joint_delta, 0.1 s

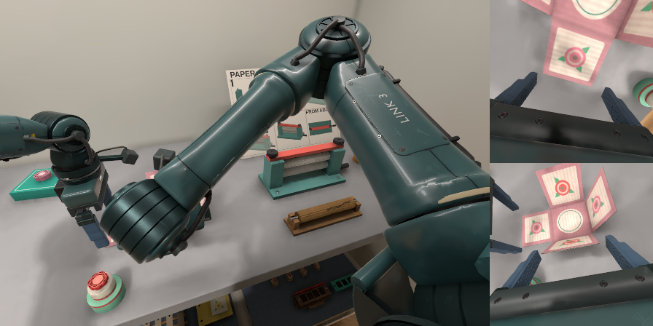R joints 117 20 -110 131 -113 88 125, 409 -74 85, 65 -14 -74, -22 -98 -1, 110. L joints 113 6 -125 71 -56 71 -49, 536 36 41, 1 0 -100, -98 18 -1, 110. Torso joints 250. Base. Camera 105 -47 397, 71 -45 -55, -54 -84 0

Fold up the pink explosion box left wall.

R484491486485481499509500 L500501500501500500500500 B500500500
